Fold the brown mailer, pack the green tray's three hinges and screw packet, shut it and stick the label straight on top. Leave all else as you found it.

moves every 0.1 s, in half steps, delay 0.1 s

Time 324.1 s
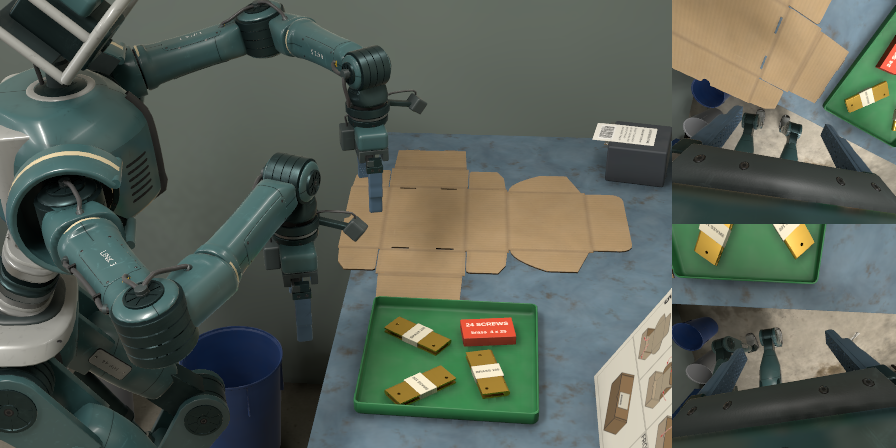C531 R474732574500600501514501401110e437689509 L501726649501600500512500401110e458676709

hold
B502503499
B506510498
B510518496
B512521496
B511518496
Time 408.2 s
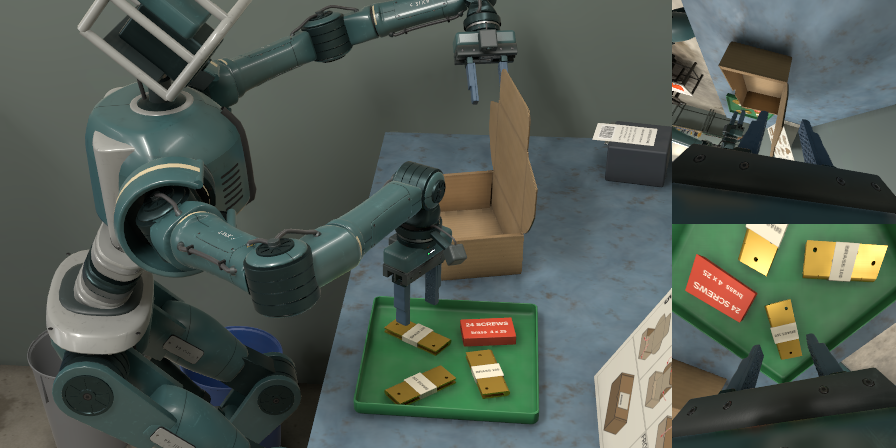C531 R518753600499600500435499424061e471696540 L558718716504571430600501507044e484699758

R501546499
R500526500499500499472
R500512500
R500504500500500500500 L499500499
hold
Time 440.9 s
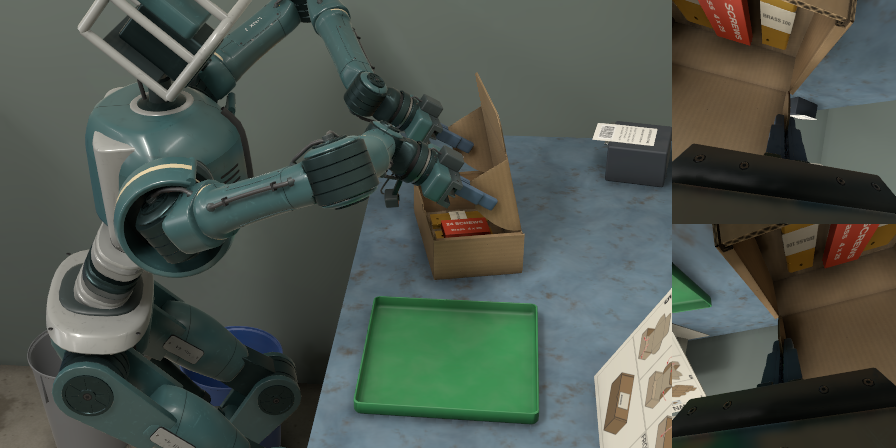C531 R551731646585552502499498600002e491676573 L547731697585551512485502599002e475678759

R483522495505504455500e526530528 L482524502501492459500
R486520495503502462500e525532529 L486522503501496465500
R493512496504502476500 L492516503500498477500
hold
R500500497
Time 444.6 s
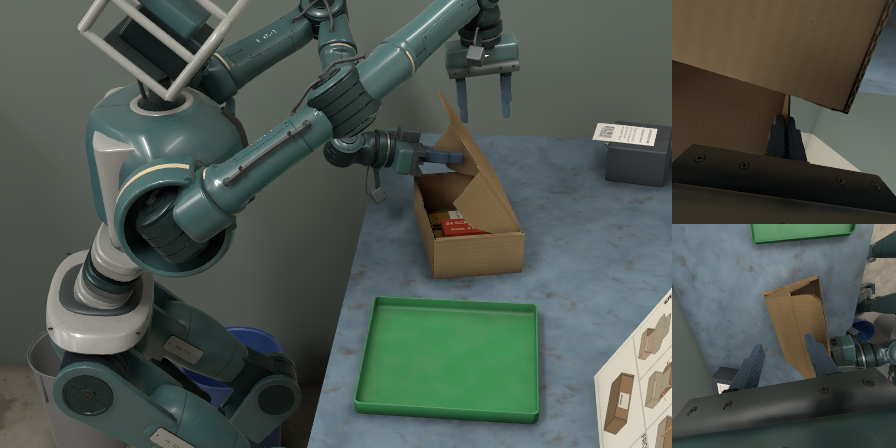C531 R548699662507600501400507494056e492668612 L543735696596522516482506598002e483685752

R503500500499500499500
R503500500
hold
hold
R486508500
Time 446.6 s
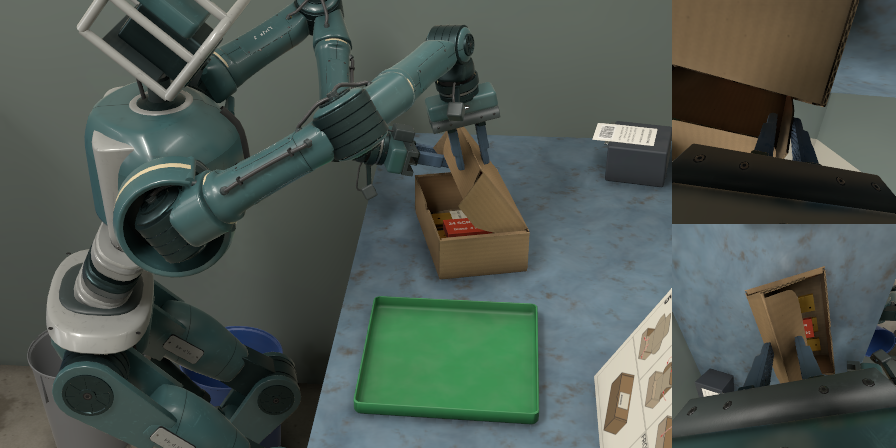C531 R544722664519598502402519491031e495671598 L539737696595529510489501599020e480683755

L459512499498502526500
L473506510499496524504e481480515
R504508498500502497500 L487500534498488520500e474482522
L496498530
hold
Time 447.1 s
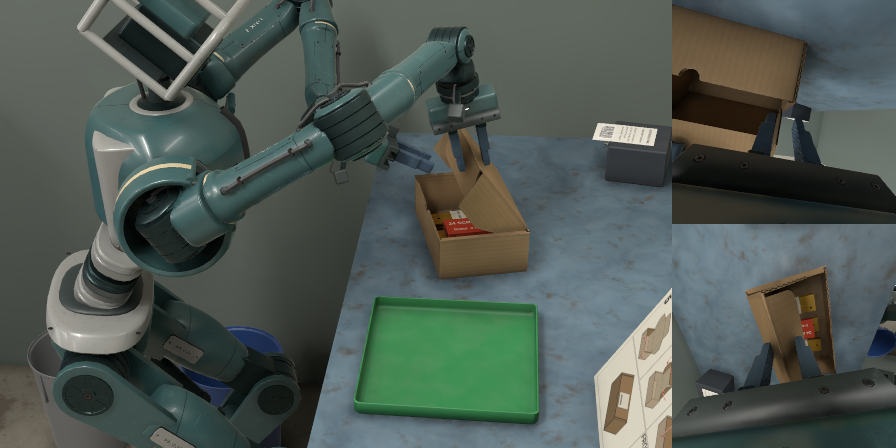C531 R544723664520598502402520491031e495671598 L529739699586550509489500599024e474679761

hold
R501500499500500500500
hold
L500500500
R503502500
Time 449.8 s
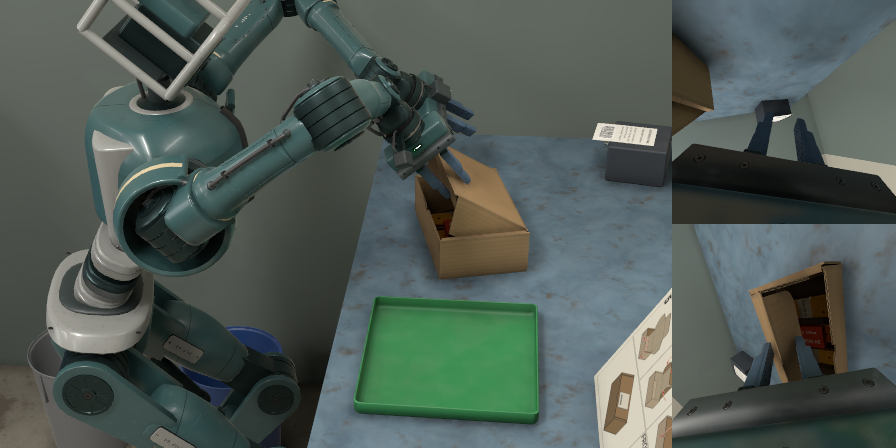C531 R538733663564577505423564494031e489663591 L553734728580555523506454588030e465679770

R487528502501500499500 L585502518564572506500e503528511
R486514500498500537519 L584504517562568504500e510524504
R487504499495500554500 L581504517557562502500e516526498
R484504499496498557504 L584508519551554496500e524526490
R484510499497498555500 L607512525549552481500e539540479
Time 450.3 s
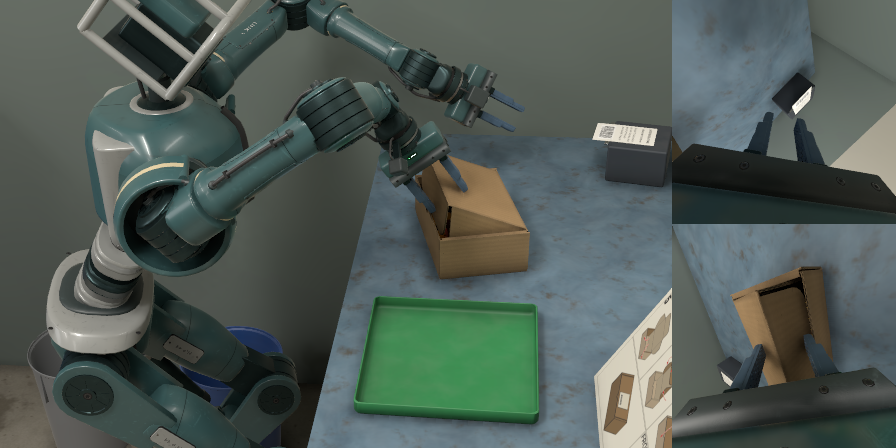C531 R534738663550586503414550493056e489664592 L576735733586551502548419533030e468687773

R486514500498500551500 L624516527549552469500e553556468
R489518500498500545500 L600518523536540471500e545558471
R492522500497500541500 L561510514521522478500e528552482
R493522499497500535500 L528504508508510489500
R496522499498498528500
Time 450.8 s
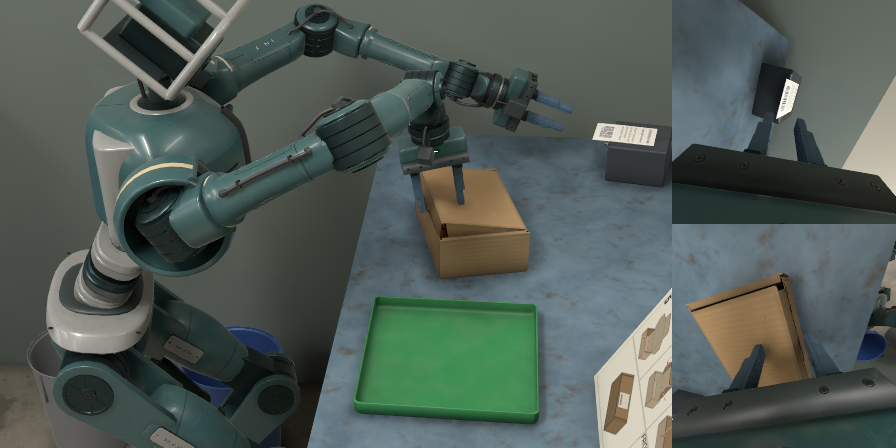C531 R531741663511599501401511492056e495673593 L599738738593535486533406489030e478699766

R497522500498498517500
R499522499499500507500
R500516500
hold
hold
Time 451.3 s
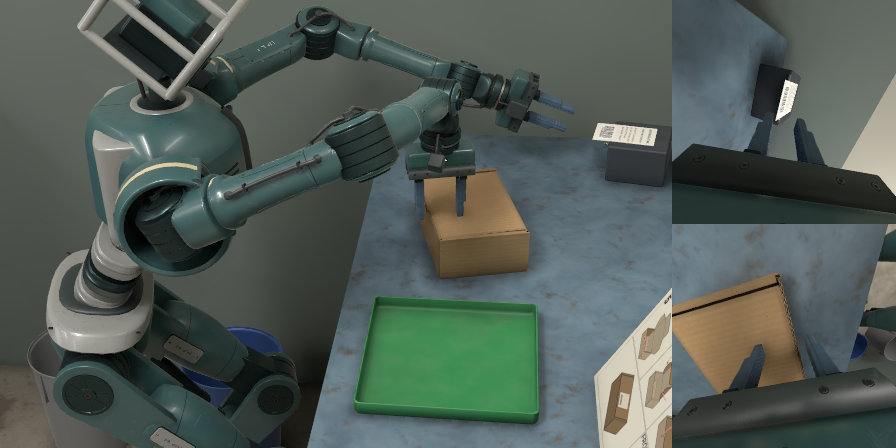C531 R530745663500600500400500492056e498678595 L599739739593534485533406489030e478700766

hold
R504474498500494500480 L528524497
R510448496500484500500 L555544492
R522446491500466500500 L562542487
R531458485499448501500 L554518490500498500500
R539466482499432501500 L539500494
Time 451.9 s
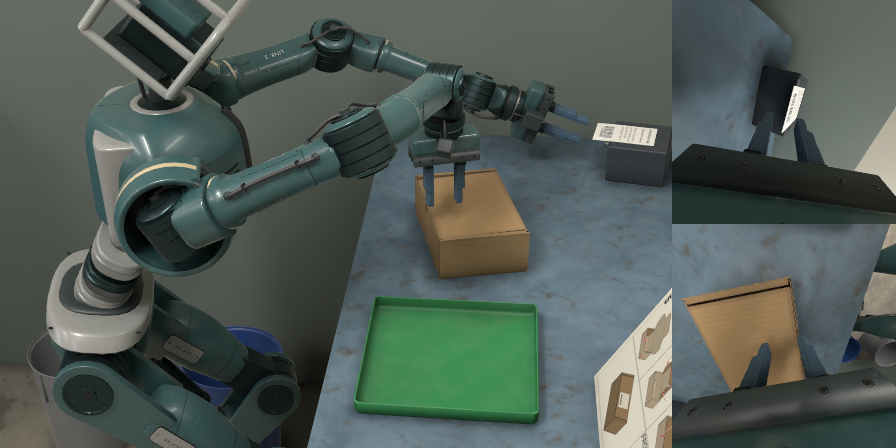C531 R533737662501600500402501479036e497676594 L608745737593535485533406489030e486704755

R542468482500422500500 L525494494501500499470
R545470482500418500500e503508506 L513496498
R545468482499416499500 L503498500
R545468482499416499500 L499482501
R543468481499416501500 L494462500
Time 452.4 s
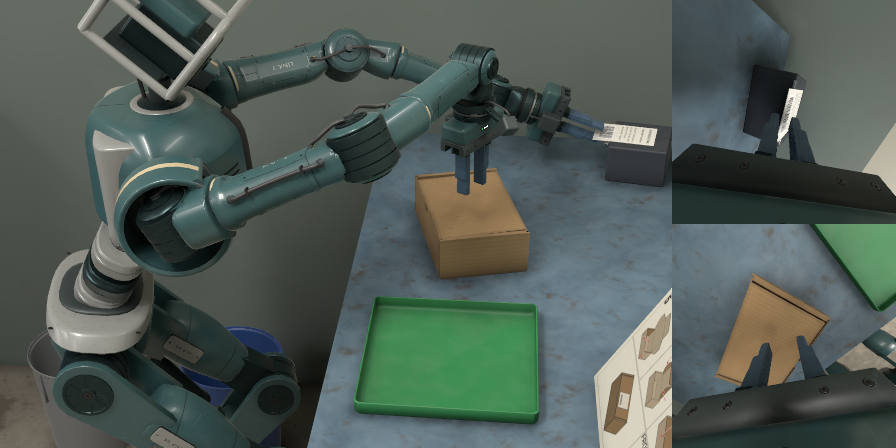C531 R544728657500600501439501420036e499679596 L614745736593534486533406488011e492703743

R543470481499418501500 L489444497
R542468482499424499500 L479436496499498501500
R532476487499442499500 L460438484499492504500e467426532
R520486491500464500500 L437452462502486507500e454430548
R510494496500482500500 L413462447500482508500e449446559
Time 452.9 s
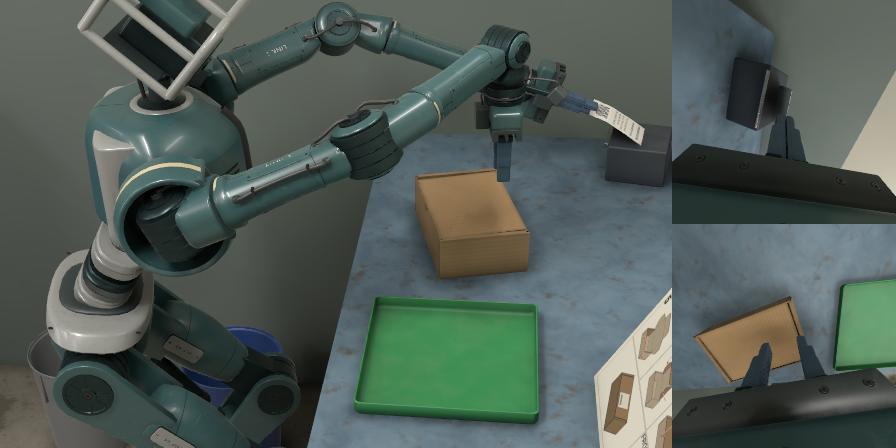C531 R555720652500600500504500400036e500681603 L609731735593535488534407490000e487689747

L397472437502480510500e453472560
L391476432503478511500e464486546
L391476432503478511500e475476518
L392478430502478513500
L397482431500478511500
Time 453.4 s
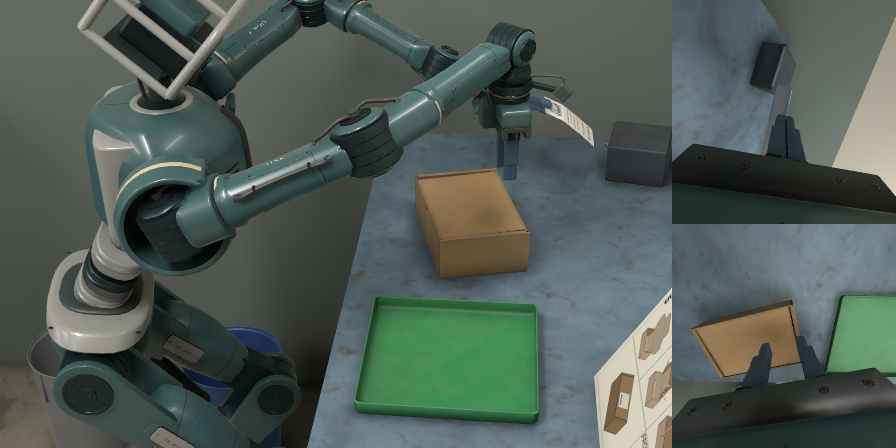C531 R556720652500600500512500401036e500681604 L583723718590543506543410496000e476680759

L404488433500478508500
L409494430502482507500e505460452
L411502420503484503500e511462439
R500500503 L412508410501486499500e520470425
R498500520 L420522401501488493500e529484409
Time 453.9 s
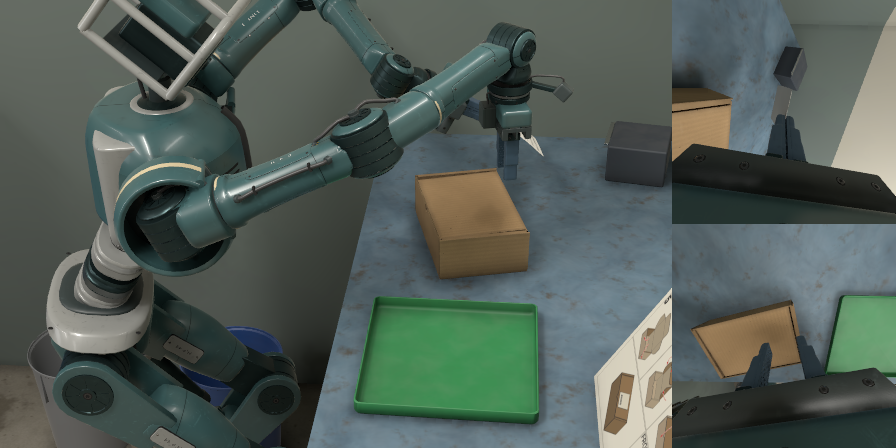C531 R556719652500600500511500401036e500681604 L557719699585547522548412503000e476669749

R495500543 L428530393501492487500e536496390
R494500564 L438540391502496483500e537510380
R493500574 L447540394502500483500e526510372
R493500560 L462532419501500487500e513510396
R495500537 L476520450501500490500e506510433
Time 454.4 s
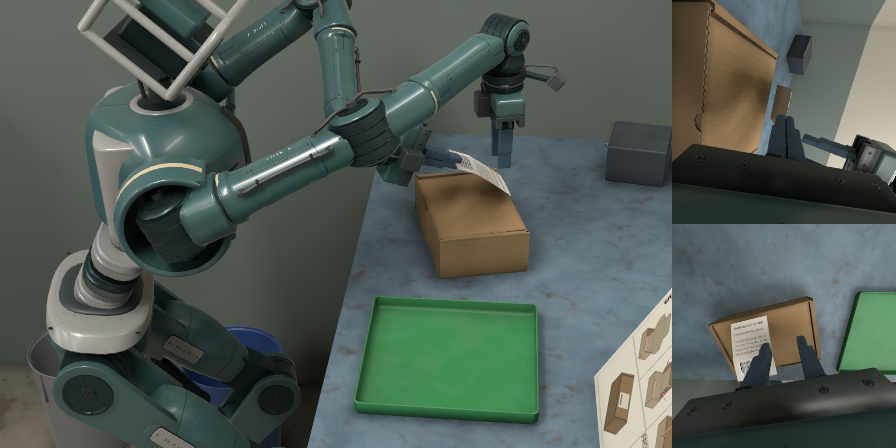C531 R555720664500600500511500401036e499682616 L539727671589536528537407504000e484668720

R499500518 L490510476
hold
L500500500
hold
hold
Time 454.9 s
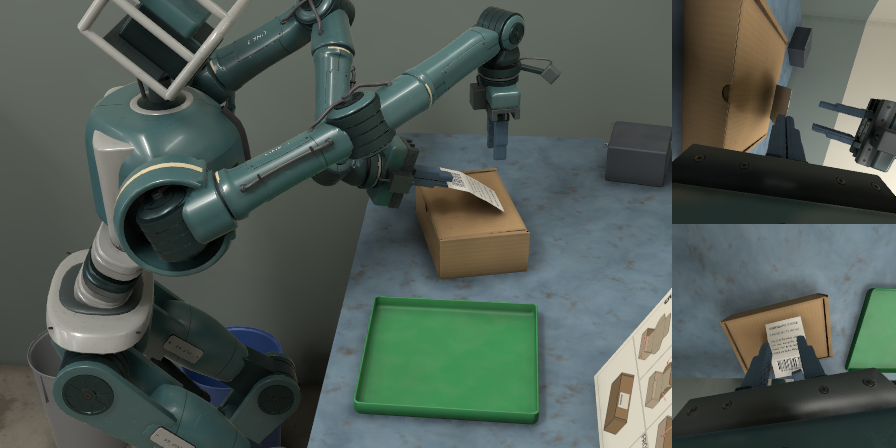C531 R554720669500600500511500401036e498683622 L535729665591532528532405504000e484669711

R500518500 L496510499500500497500
R500536500 L493520496500500492500
R501554499 L494534494501500490500
R500562500 L497542497501500487500
R500568500 L500536500501500490500
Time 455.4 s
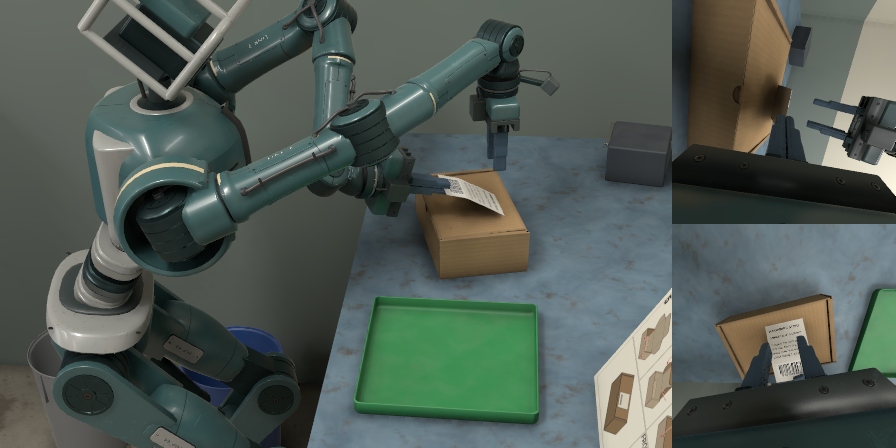C531 R554726669500600500511500401036e500685619 L534733664592528528528404503000e486672708

R500566500 L500522500501500493500
R499556501 L500510500
R500544500
R500534500
R500526500 L499500501500500500512
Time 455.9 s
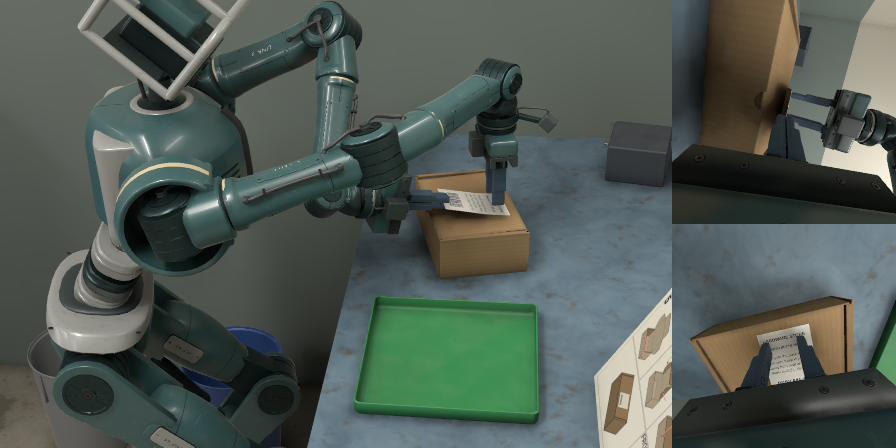C531 R554742669500600500511500401036e503692614 L534739664593522528522403503000e487676704

R500514500 L499498501
L497494500
L486492495
L470492491
L463492489
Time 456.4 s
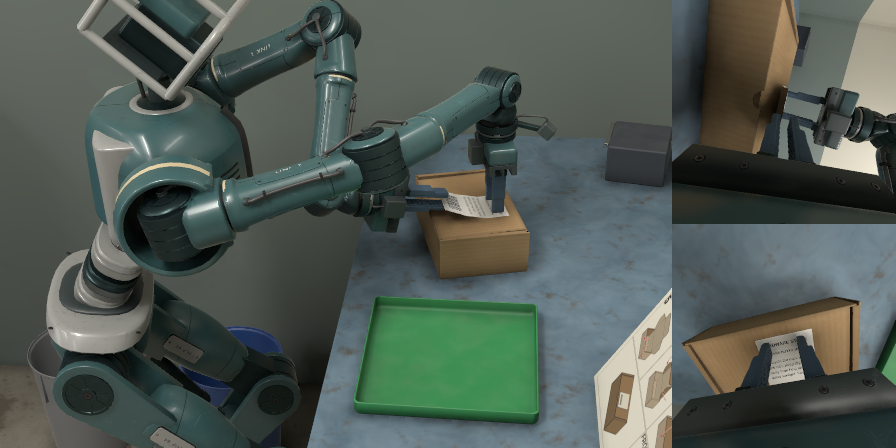C531 R554745669500600501511501401036e503693613 L533738663593522528522403503012e487676704

L467490499500500503504
L481488546496496516500
L493484593494494530500
L498482620492494537500
R500504500 L498482623492496537500e457464661
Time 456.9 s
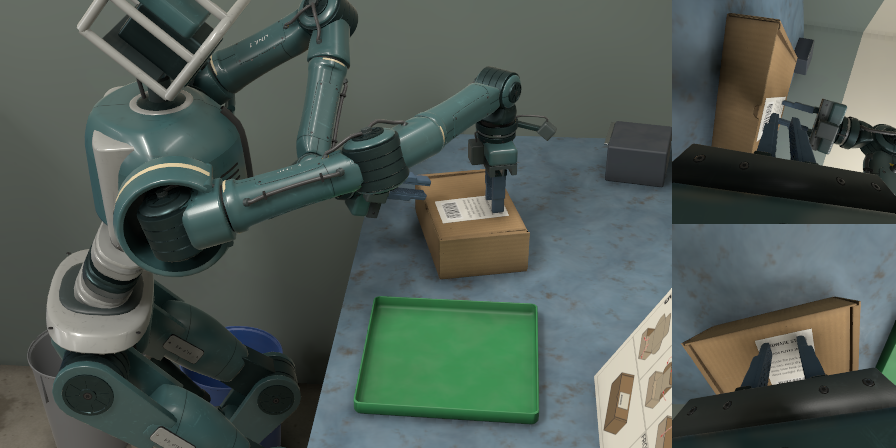C531 R554745669500600501511501401036e503693613 L526735672590533529533406506016e485671715

R497492500 L497484622492494537500e441476657
R487480499e496480493 L496482623492494537500e428492653
R460482495 L494480622492494537500e420508645
R438498493 L494480616491494536500e418518623
R453518494 L496486588493496527500
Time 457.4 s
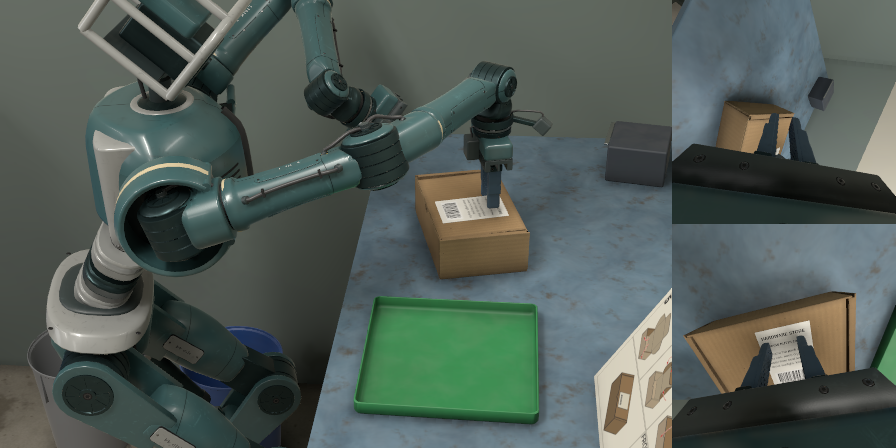C531 R550742669500600500511500401036e503690610 L525730705571564529563423514016e469667756

R483526498 L497490555498498517500
R499522499 L499496527500498508500
R500508500
R496494499
R487480499
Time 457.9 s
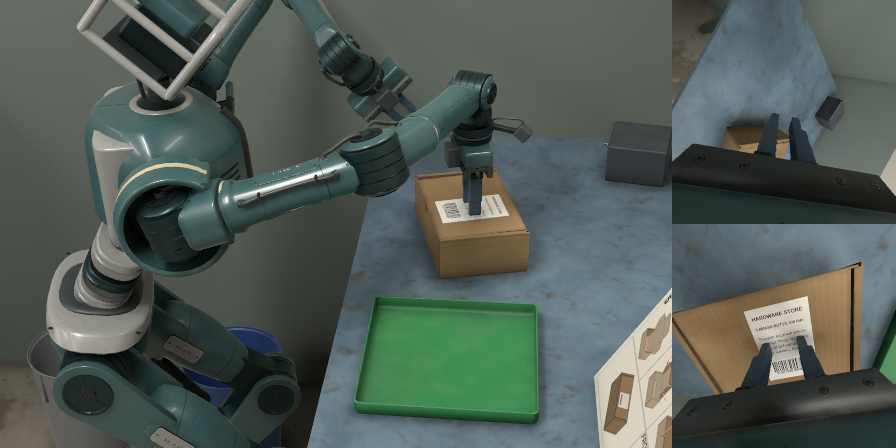C531 R544745668501600501511501401035e503689604 L524728718561574528573434518016e459670769

R462480497
R442494494
R457518495
R484532499
R497526500
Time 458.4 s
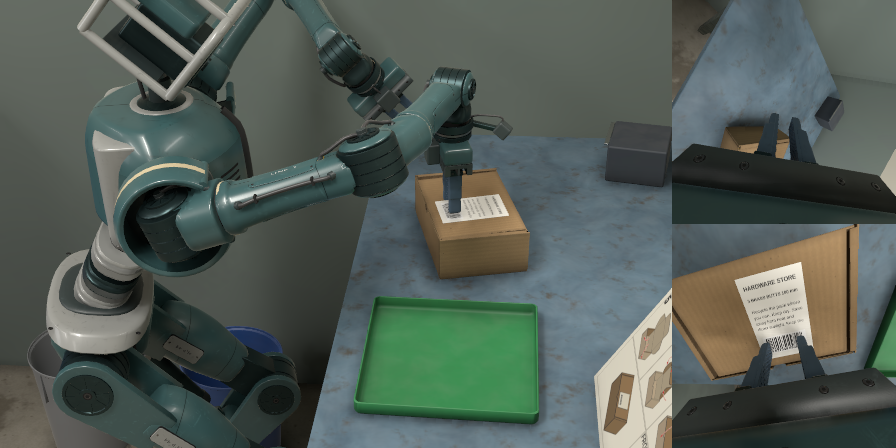C531 R535744667500600500511500401036e502687599 L524728718561574528573434518016e459670769

R501508499
R501488499
R501460496
R507426484
R513410469e484458488
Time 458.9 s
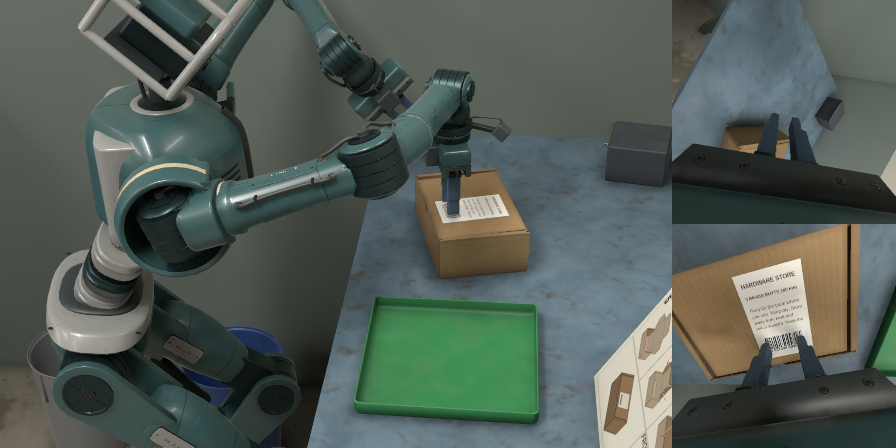C531 R535742667500600500511500401036e502686598 L524728718561574528573434518016e459670769

R520408459
R519414457
R515436467
R509460479
R504480490
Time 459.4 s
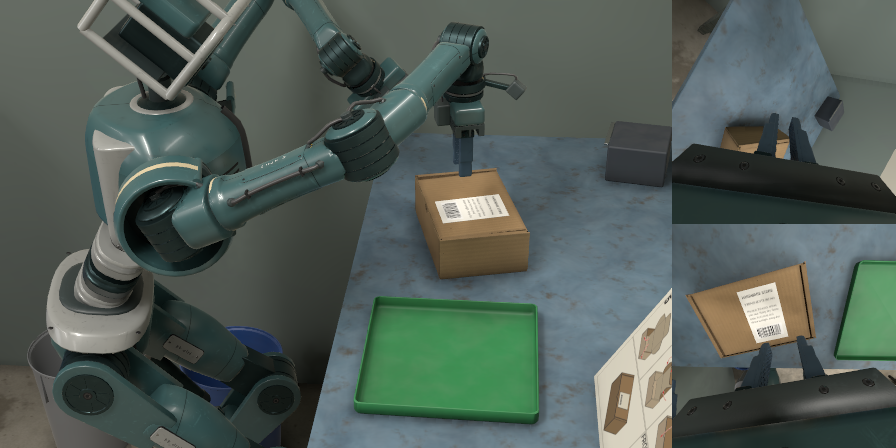C531 R539720657500600500511500401036e498677595 L524728718561574528573434518016e459670769

hold
hold
R501502501
hold
hold
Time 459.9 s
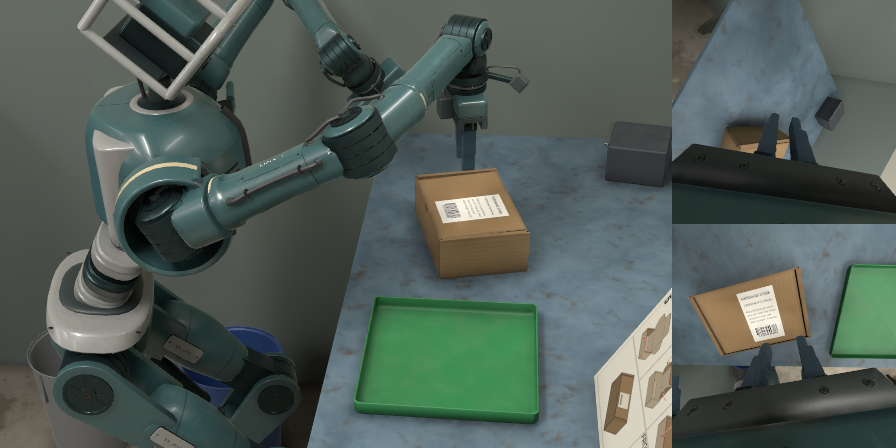C531 R540717656500600500511500401036e497676595 L524728718561574528573434518016e459670769

hold
hold
hold
hold
hold
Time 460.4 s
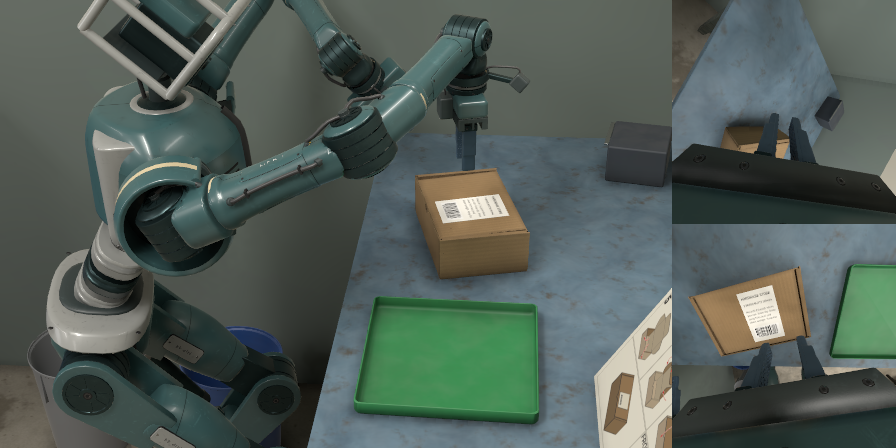C531 R540717656500600500511500401036e497676595 L524728718561574528573434518016e459670769

hold
hold
hold
hold
hold
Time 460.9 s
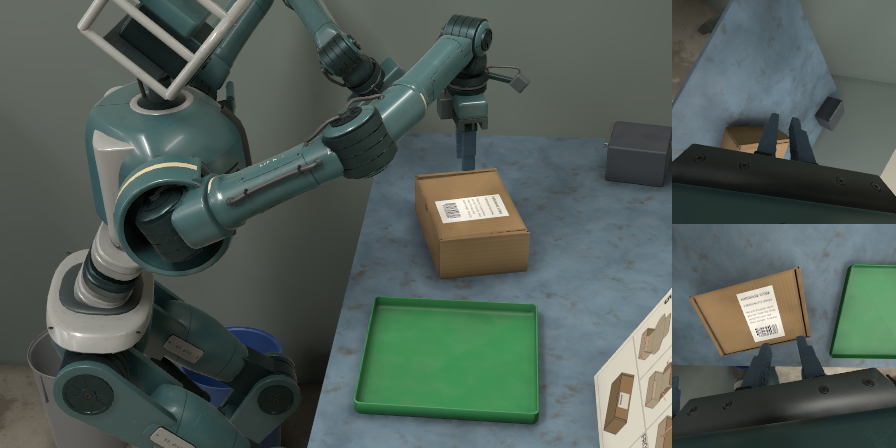C531 R540717656500600500511500401036e497676595 L524728718561574528573434518016e459670769

done
